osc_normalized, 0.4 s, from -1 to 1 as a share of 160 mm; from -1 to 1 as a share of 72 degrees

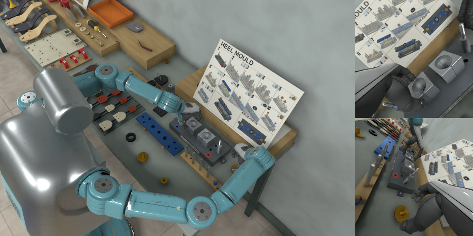R 622 -377 64, -1 0 -100, 50 86 -1, 63, tips 15 8 125, 24 85 125, 6 86 125. L 617 -99 70, 1 0 -100, -100 6 -1, 44, tips 16 -16 124, 24 -76 126, 6 -75 125. Base. Camera 2 -719 1176, 41 48 -78, 75 -66 -1

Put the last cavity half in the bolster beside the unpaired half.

[0.000, 0.000, 0.000, 0.000, 0.000, 0.000, 0.13, 0.000, 0.066, 0.000, 0.000, -0.077, 0.000, 0.000, -0.074, 0.000, 0.000, 0.000, 0.000, 0.000, 0.000, 0.000, 0.34, -0.005, 0.174, 0.038, 0.008, -0.090, 0.016, 0.003, -0.076, 0.022, 0.000, 0.000, 0.000]
